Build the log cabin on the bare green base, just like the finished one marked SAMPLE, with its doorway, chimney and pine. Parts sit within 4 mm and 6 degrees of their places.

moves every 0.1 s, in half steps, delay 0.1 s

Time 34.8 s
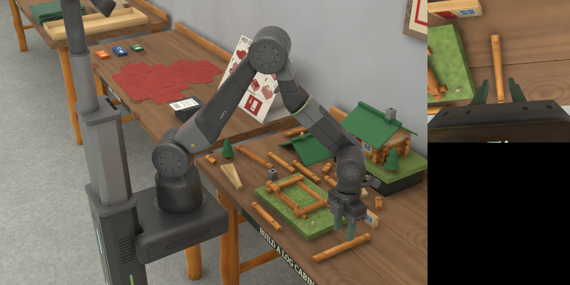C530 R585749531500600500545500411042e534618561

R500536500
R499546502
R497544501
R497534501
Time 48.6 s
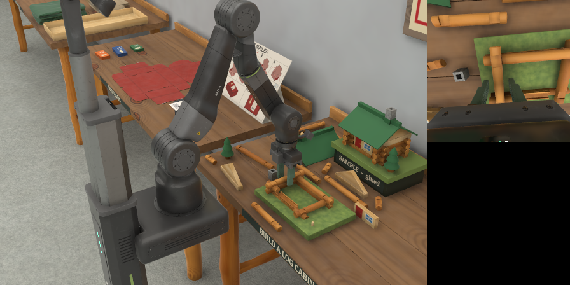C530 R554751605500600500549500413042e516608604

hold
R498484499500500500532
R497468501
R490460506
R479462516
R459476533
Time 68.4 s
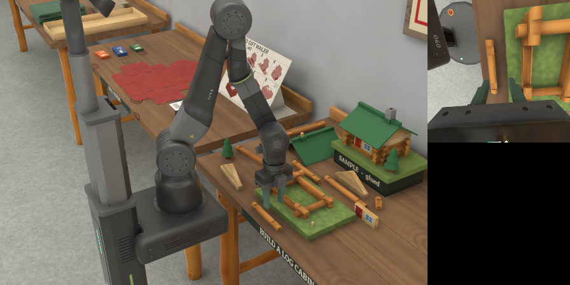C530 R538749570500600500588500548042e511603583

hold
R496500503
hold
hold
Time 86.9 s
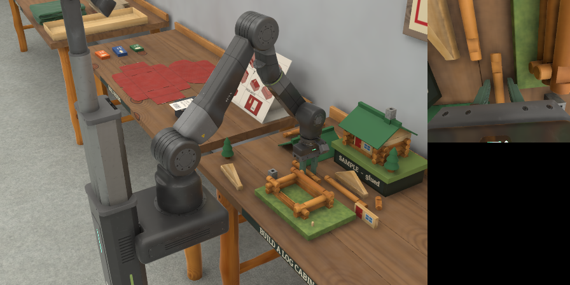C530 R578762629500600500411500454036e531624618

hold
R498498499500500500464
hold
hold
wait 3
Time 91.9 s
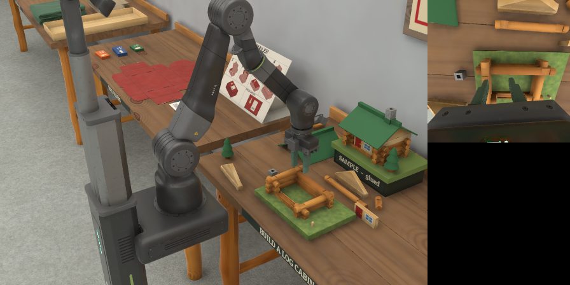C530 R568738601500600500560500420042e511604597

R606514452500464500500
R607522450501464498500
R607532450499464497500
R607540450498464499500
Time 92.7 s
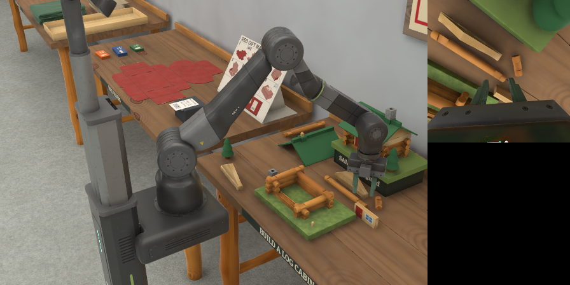C530 R615751580499600500593501463042e545628588

R550512480499482497500
R530508488499490497500
R512502495
hold
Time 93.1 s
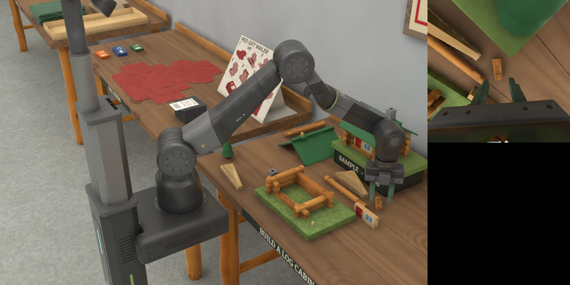C530 R625754576500600500597500474042e553637585

R497498501500500500500
hold
hold
R495506502
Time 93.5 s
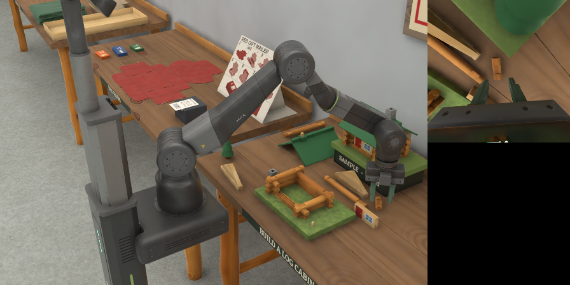C530 R625754575500600500597500475042e553637585

R495516502500498500500
R495528502
R497536501
R497530501
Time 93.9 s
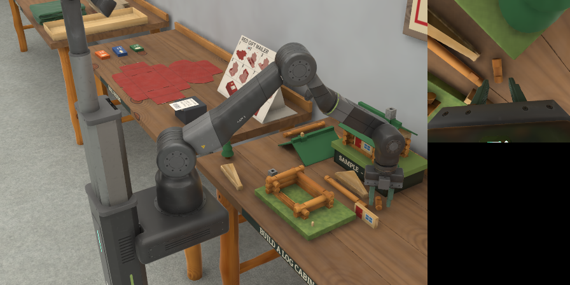C530 R625759575500600500597500475042e555639585

R497518501
hold
R497500501
hold
hold
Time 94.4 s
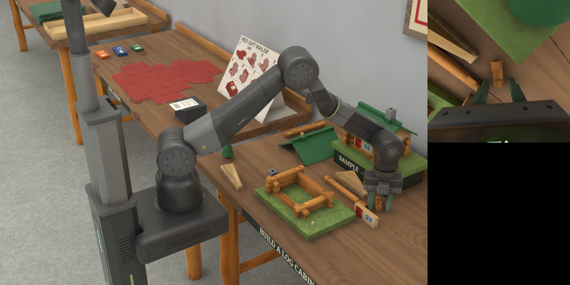C530 R625762575500600500597500475042e556642586

R498498499500500500460
R498498499500500500460
R497498501501500498460
hold
R497496501500500500460
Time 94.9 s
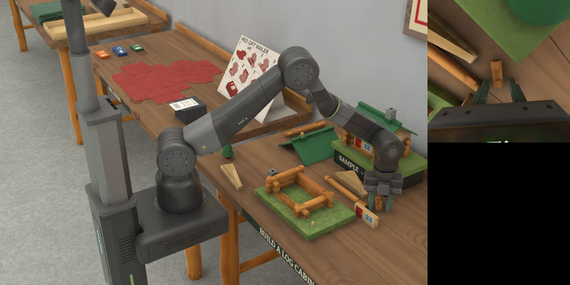C530 R625763575500600500597500475040e556642586

hold
R497496501
R496484500
R492464498500496500500
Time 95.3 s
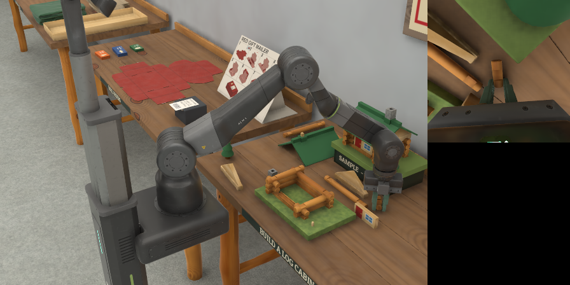C530 R625762575500600500597500475019e556641586

R471436495500490500500
R449416490500482500500
R419416482500472500500
R396432475500464500500
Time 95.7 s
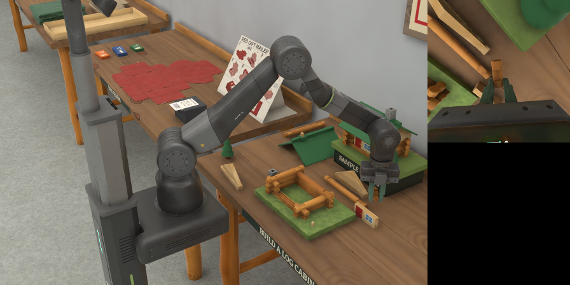C530 R619750574500600500599500483019e549631584

R380458472500458500500
R371482472499454502500
R371494472499454502500
R374500471499454502500
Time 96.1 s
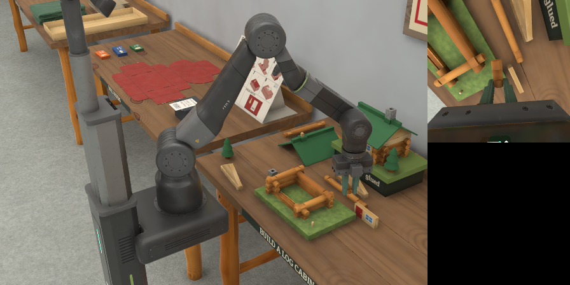C530 R594740568500600501599499514019e531614581

R385506474499460502500
R403512479500466500500
R432518484500476500500
R458520490500486500500
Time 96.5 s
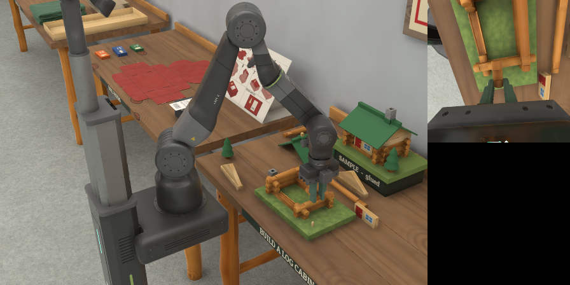C530 R572741563500600500591500541019e519607578

R479512496
R494502499498498499500
hold
hold
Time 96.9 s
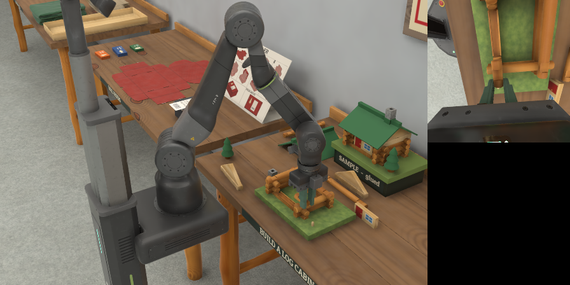C530 R564744561500600500587500550019e519606577

hold
hold
R499504502
R499512502
R499516502
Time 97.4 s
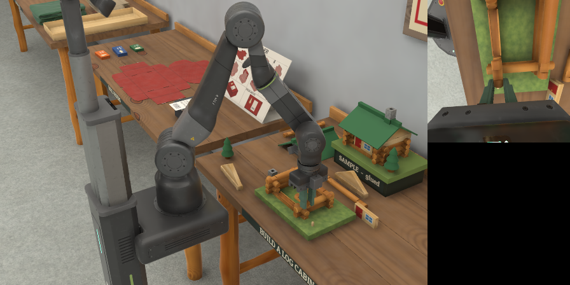C530 R564745561500600500587500550019e519606578

R498518499500502500500
R498516499
R497510501500500500500
R499504502
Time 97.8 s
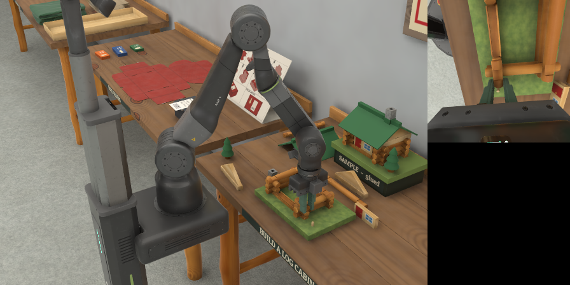C530 R564749561500600500587500549019e523609577

hold
hold
R498500499500500500510
hold
hold
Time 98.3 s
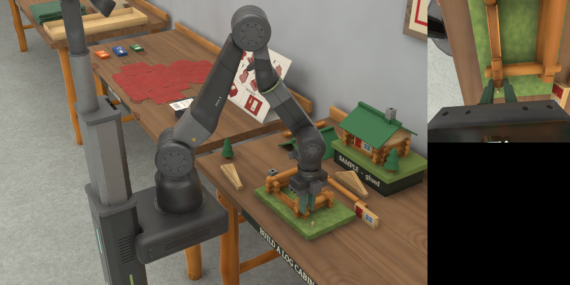C530 R564749561500600500587500549019e523609577

hold
hold
hold
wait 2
R499482502
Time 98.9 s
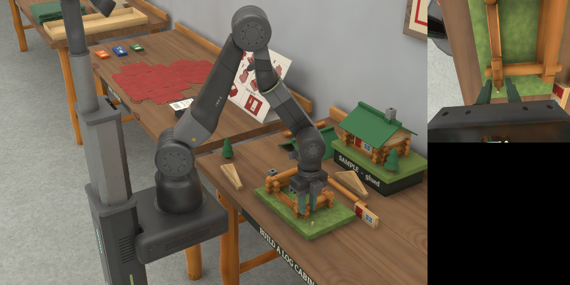C530 R564749561500600500587500549029e523609577

R497464505
R495436520
R495416538
R498412568499500502500
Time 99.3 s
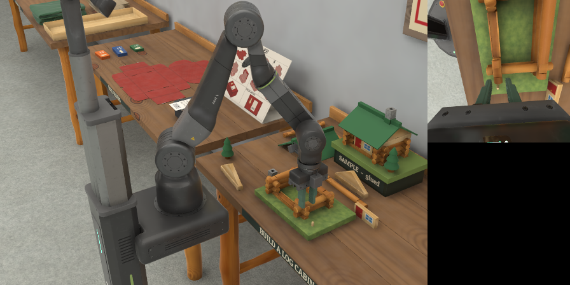C530 R564742563500600500587500549029e516605578

R502424595498500504500
R512450615498500504500
R521476624498500504500
R531492627500502504500
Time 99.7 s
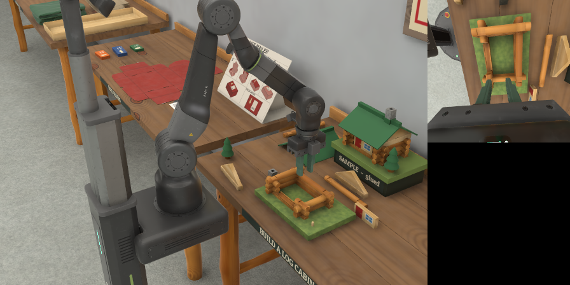C530 R565725582499600499587502549029e503599586

R539498624500502504500
R547500621500500504500
R551502621498500504500
R555502619498500504500
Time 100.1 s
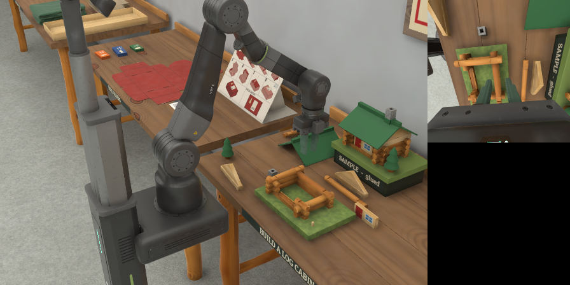C530 R573724609495600497587505548029e509603597

R559502616500500504500
R562500613500502504500
R565500612
R566500611499500502500
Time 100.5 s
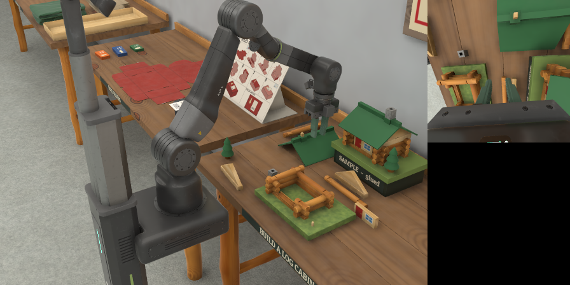C530 R587724635492600495587509548029e520613612

R567500607498500504500
R572502607
R574504604501500503500
R568520596501500503500
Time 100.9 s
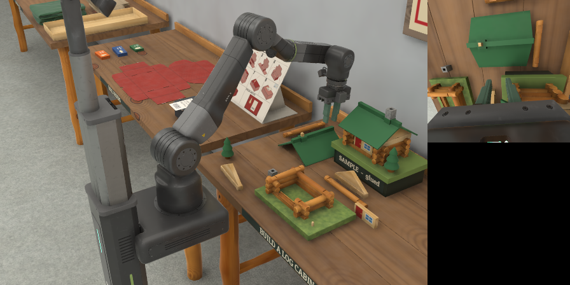C530 R602724660490599494587512547029e531629626

R566536588499500502500
R559550579499500502500
R549560564
R531548537
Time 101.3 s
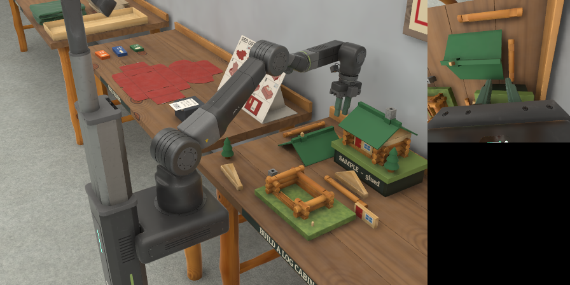C530 R617731680487599493587515547029e544658640

R510520512
R501500498
hold
R499502497
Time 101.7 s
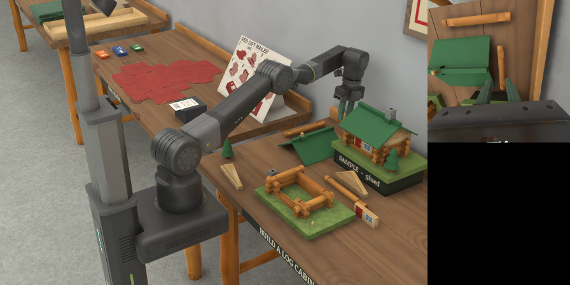C530 R621737685487599493587515547029e547673644

hold
hold
hold
R497498496
R498498495
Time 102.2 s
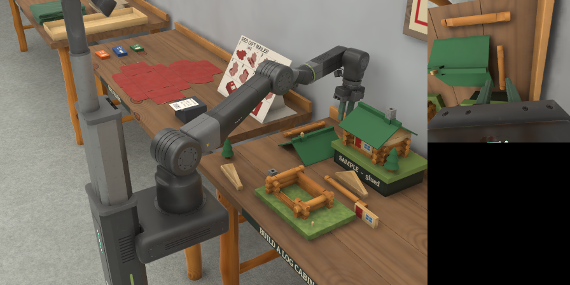C530 R621738685487599493587515547029e547673644

hold
hold
R498500499500502500500
R496512504
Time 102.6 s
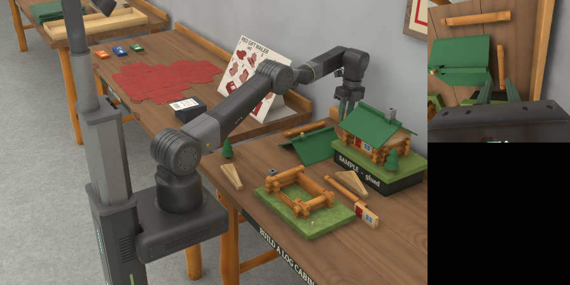C530 R621738685487599493587515547029e547673644

R495528511501502498500
R491546513502502496500
R492558512502502496500
R491562505
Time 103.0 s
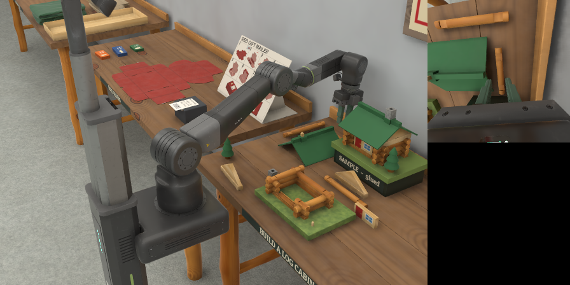C530 R620744687488599494588513546029e547674645

R492562498
R494550495
R494540495
R494528495
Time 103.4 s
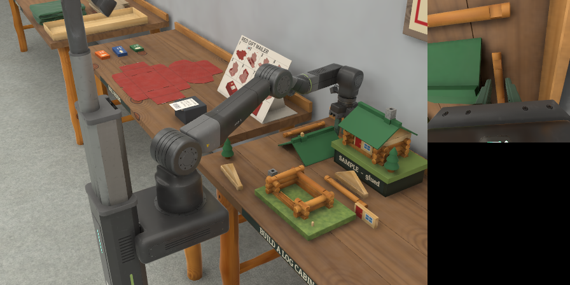C530 R619757688489599494588513545029e547677646

R496516498
hold
hold
R497498496
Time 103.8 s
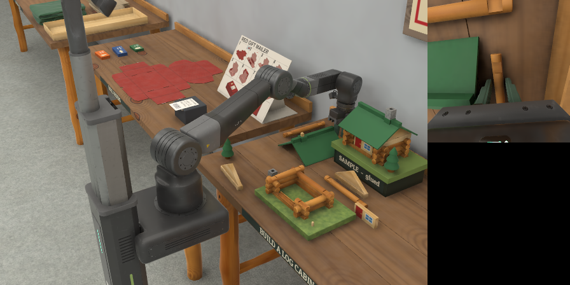C530 R618762688489599494588513545029e547678646

hold
hold
R499498497500500500471
hold
R498498499
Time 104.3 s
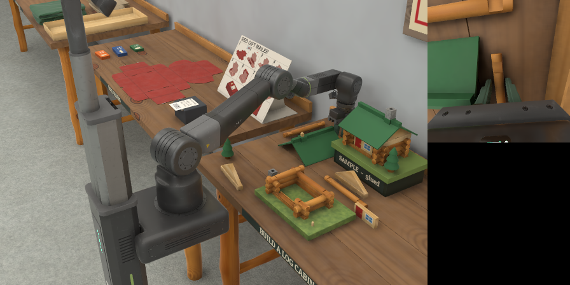C530 R618762687489599494588513545029e547678646

hold
hold
R499498497
R499494497
R499482497
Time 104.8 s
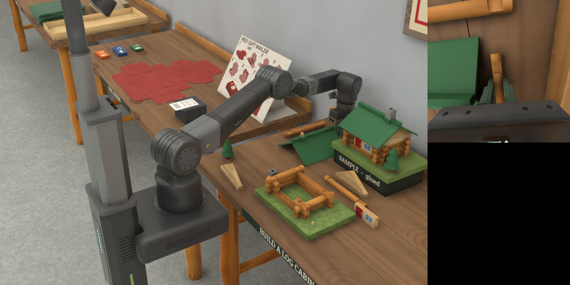C530 R618762687489599494588513545019e547678646

R499464497
R498438499
R496414498
R497400496
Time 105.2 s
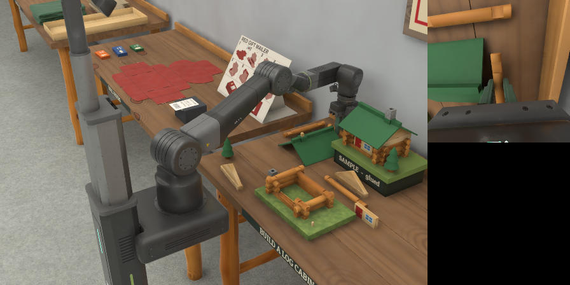C530 R618754687489599494588513545019e546674646

R497400496
R494402495
R488400492
R484398488
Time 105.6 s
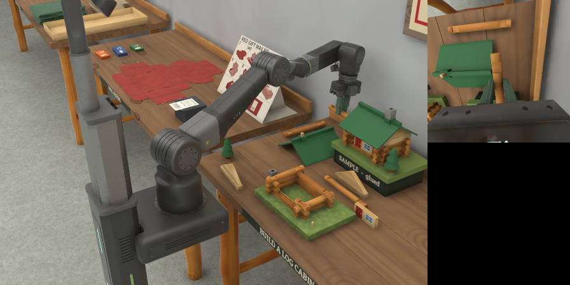C530 R617730687489599494588513545019e544665644

R483400485
R481404484500502500500
R483410480500506500500
R488432474500514500500
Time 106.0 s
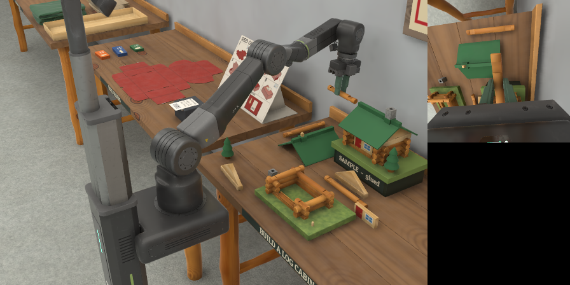C530 R614708684489599494589512544019e541654641

R495458466500520500500
R484482447499526502500
R466494429500530500500
R452496416500534500500
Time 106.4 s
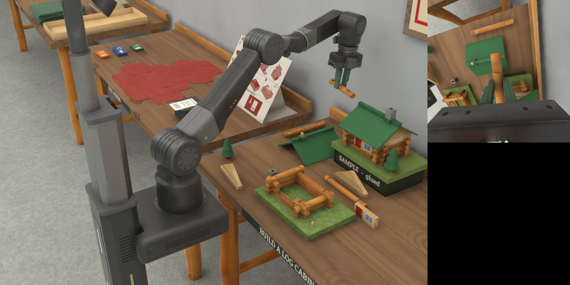C530 R611701675488599496595513529019e537643635

R444496401500540500500
R441498388500544500500
R441498381500546500500
R442504382499546502500
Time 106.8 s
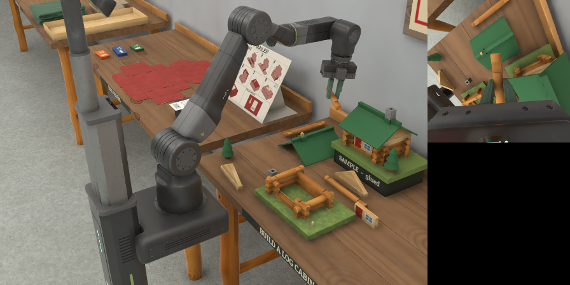C530 R601701656488599500599512502019e525620619

R445520381499546502500
R448540380500546500500
R451560378500546500500
R456574378497546501500
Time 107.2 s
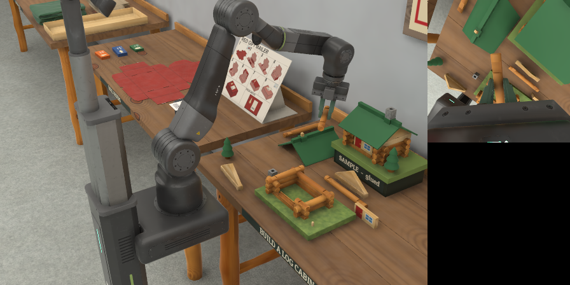C530 R587707626489599506592513463019e515608603

R458580377497546501500
R461580376500546500500
R466580374500546500500
R471576378498544499500
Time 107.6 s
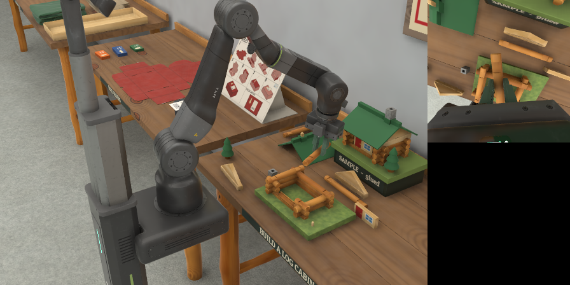C530 R579725599491599510573513433019e514605592

R478568391498540499500
R484554410498532499500
R492536440497522501500
R495520466497512501500
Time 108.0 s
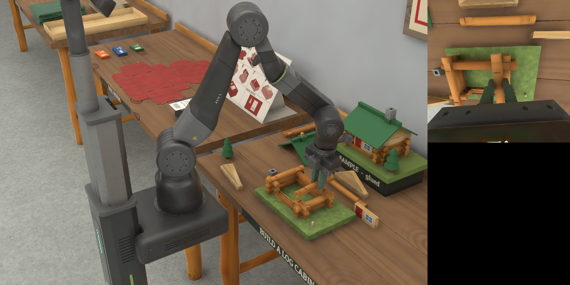C530 R575738578493599511554513417019e521608583

hold
R499500497500502500500
hold
hold
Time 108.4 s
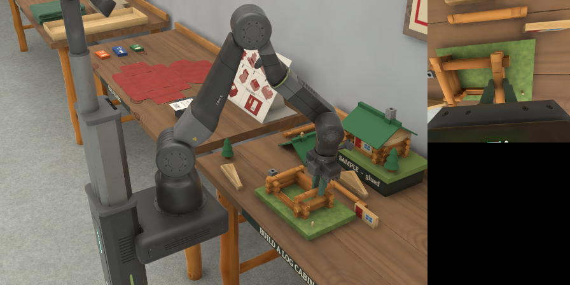C530 R575741574493599511548513413019e523609581

R497498501
hold
R496498503
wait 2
R499504502
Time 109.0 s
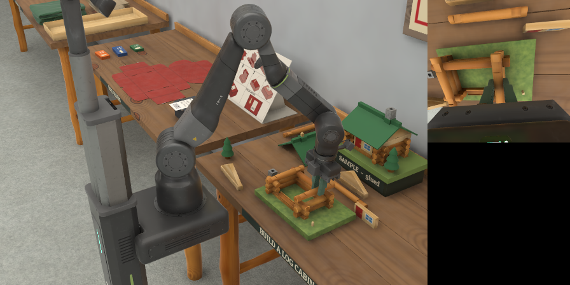C530 R574741574493599511548513413019e523609581

R500510500501498498500
R498516499
R496518500
R497514501
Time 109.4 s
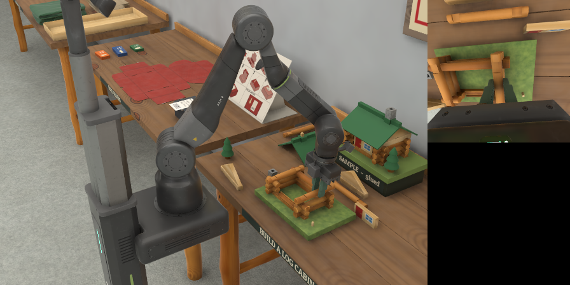C530 R575743574494599511549513414019e525610581

R500510500
hold
R497500501
hold
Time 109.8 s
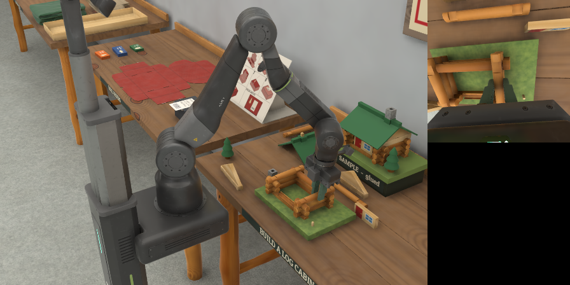C530 R575746574494599511549513414019e527611581

hold
R497500501500500500523
hold
hold
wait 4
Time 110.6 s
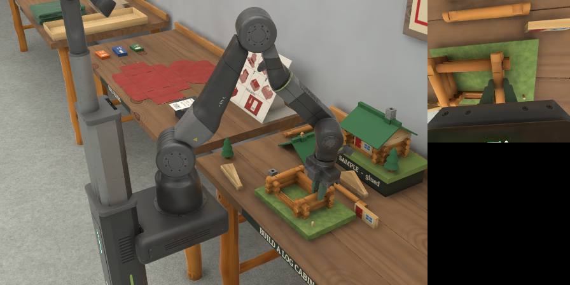C530 R575746574494599511549513414019e527611581

hold
hold
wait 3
R498484499500500500496
R500468500
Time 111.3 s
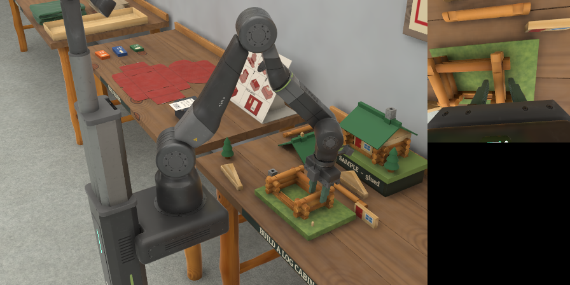C530 R575746574494599511549513414042e527611581

R505462498499492497500
R513466495499480497500
R531480491496458498500
R551494483495436497500
